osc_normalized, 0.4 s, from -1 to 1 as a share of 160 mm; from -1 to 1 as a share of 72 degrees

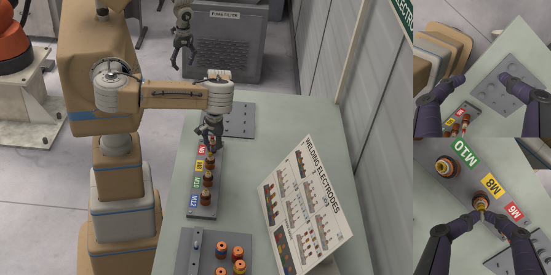R 351 -115 116, -3 3 -100, -50 87 4, 2, tips 0 -10 146, 0 9 147. L 309 299 221, 0 0 -100, 89 45 0, 49, tips 0 33 146, 0 -33 147. Base. Camera 69 -1307 1245, 16 73 -66, 98 -18 4

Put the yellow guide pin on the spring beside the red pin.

[0.004, 0.003, -0.025, 0.000, 0.000, 0.000, 1.00, 0.000, 0.000, 0.000, 0.000, 0.000, 0.000, 0.000, 0.000, 0.000, 0.000, 0.000, 0.000, 0.21, 0.000, 0.000, 0.000, 0.000, 0.000, 0.000, 0.000, 0.000, 0.000]
